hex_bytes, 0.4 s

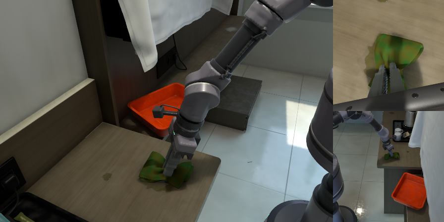R -9 562 519, -32 95 -4, -12 0 99, 9. Camera 658, -1 57 82, 100 2 0

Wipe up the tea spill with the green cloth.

7135D27BC800800800ED9
